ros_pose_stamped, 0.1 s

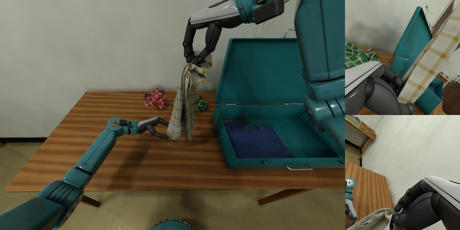R 495 -55 452, 16 20 -97, 61 75 26, 0, tips 15 37 123, 21 54 124, 4 51 125. L 472 19 143, -52 -83 -21, -85 53 0, 22, tips 16 -28 124, 21 -64 125, 4 -66 125. Base. Head 0 46. Camera 158 0 582, 70 0 -72, 0 -100 0
right_pose: {position: {x: 0.4955, y: -0.0554, z: 0.4516}, orientation: {x: 0.335, y: 0.933, z: 0.122, w: 0.044}}
right_gripper: {position: 0.0002}
right_thumb: {thumb_x: 0.0154, thumb_y: 0.0374, thumb_z: 0.1233}
right_index: {index_x: 0.0211, index_y: 0.0544, index_z: 0.1241}
right_middle: {middle_x: 0.0042, middle_y: 0.0509, middle_z: 0.1254}
left_pose: {position: {x: 0.4723, y: 0.0194, z: 0.1430}, orientation: {x: 0.375, y: -0.682, z: 0.303, w: 0.550}}
left_gripper: {position: 0.0218}
left_thumb: {thumb_x: 0.0157, thumb_y: -0.0282, thumb_z: 0.1243}
left_index: {index_x: 0.0209, index_y: -0.0639, index_z: 0.1254}
left_middle: {middle_x: 0.0042, middle_y: -0.0660, middle_z: 0.1248}
base: {forward: 0.0000, left: 0.0000, turn_left: 0.000}
head: {pan: 0.000, tilt: 0.797}

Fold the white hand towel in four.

right_pose: {position: {x: 0.4955, y: -0.0554, z: 0.4517}, orientation: {x: 0.335, y: 0.933, z: 0.122, w: 0.044}}
right_gripper: {position: 0.0000}
right_thumb: {thumb_x: 0.0155, thumb_y: 0.0432, thumb_z: 0.1219}
right_index: {index_x: 0.0209, index_y: 0.0518, index_z: 0.1231}
right_middle: {middle_x: 0.0044, middle_y: 0.0478, middle_z: 0.1240}
left_pose: {position: {x: 0.4703, y: 0.0193, z: 0.1431}, orientation: {x: 0.373, y: -0.681, z: 0.306, w: 0.551}}
left_gripper: {position: 0.0146}
left_thumb: {thumb_x: 0.0147, thumb_y: -0.0322, thumb_z: 0.1243}
left_index: {index_x: 0.0209, index_y: -0.0589, index_z: 0.1254}
left_middle: {middle_x: 0.0042, middle_y: -0.0620, middle_z: 0.1248}
base: {forward: 0.0000, left: -0.0001, turn_left: 0.000}
head: {pan: 0.000, tilt: 0.796}
